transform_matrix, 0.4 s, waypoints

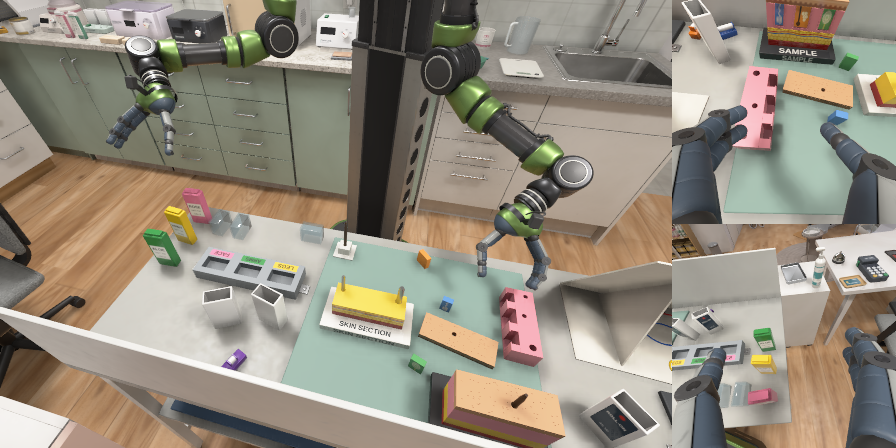R 581 -286 257, 77 28 -58, 34 -94 0, 126, tips 0 -75 146, 12 74 147, -12 74 147. L 331 533 106, 69 23 -68, 32 -95 0, 81, tips 0 50 145, 12 -48 147, -12 -49 147. Base. Camera 873 475 660, -58 -41 -70, -58 82 0
right matrix: 0.543 0.342 0.767 0.581 0.200 -0.940 0.278 -0.286 0.816 0.002 -0.578 0.257; gripper: 0.126; thumb: 0.000 -0.075 0.146; index: 0.012 0.074 0.147; middle: -0.012 0.074 0.147
left matrix: 0.648 0.320 0.691 0.331 0.222 -0.947 0.231 0.533 0.729 0.004 -0.685 0.106; gripper: 0.081; thumb: 0.000 0.050 0.145; index: 0.012 -0.048 0.147; middle: -0.012 -0.049 0.147
base: 0.000 0.000 0.000

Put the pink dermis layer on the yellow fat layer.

right matrix: 0.542 0.342 0.767 0.581 0.198 -0.940 0.279 -0.286 0.817 0.001 -0.577 0.257
left matrix: 0.648 0.321 0.691 0.330 0.221 -0.947 0.233 0.533 0.729 0.002 -0.684 0.106
base: -0.005 0.044 0.000
